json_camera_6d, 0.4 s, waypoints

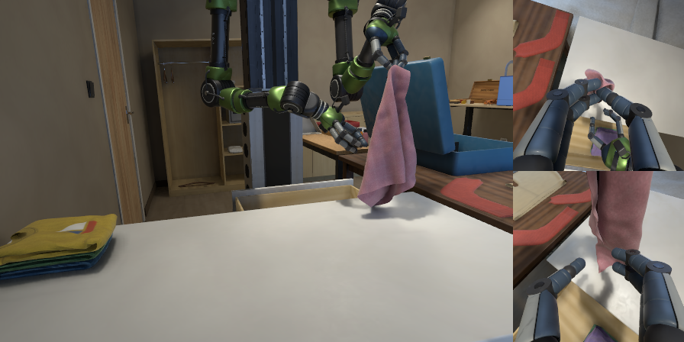R 301 -78 952, 63 70 -34, -64 21 -74, 38, tips 0 -28 145, 12 27 146, -12 27 146. L 355 -266 843, 16 93 -33, -94 5 -34, 0, tips 0 6 144, 12 -5 146, -12 -2 147. Base. Camera 1149, -4 -97 -24
{"right": {"position": [0.301, -0.078, 0.952], "rotation": [0.448, -0.680, -0.581, -0.637, 0.214, -0.741], "gripper": 0.038, "thumb": [0.000, -0.028, 0.145], "index": [0.012, 0.027, 0.146], "middle": [-0.012, 0.027, 0.146]}, "left": {"position": [0.355, -0.266, 0.843], "rotation": [0.301, -0.366, -0.881, -0.939, 0.045, -0.340], "gripper": 0.000, "thumb": [0.000, 0.006, 0.144], "index": [0.012, -0.005, 0.146], "middle": [-0.012, -0.002, 0.147]}, "base": [0.000, 0.000, 0.000]}

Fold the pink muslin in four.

{"right": {"position": [0.295, -0.075, 0.934], "rotation": [0.490, -0.712, -0.503, -0.524, 0.222, -0.823], "gripper": 0.038, "thumb": [0.000, -0.028, 0.145], "index": [0.012, 0.027, 0.146], "middle": [-0.012, 0.027, 0.146]}, "left": {"position": [0.355, -0.266, 0.843], "rotation": [0.302, -0.366, -0.880, -0.939, 0.045, -0.341], "gripper": 0.000, "thumb": [0.000, -0.017, 0.131], "index": [0.012, 0.013, 0.136], "middle": [-0.012, 0.017, 0.136]}, "base": [0.000, 0.000, 0.000]}
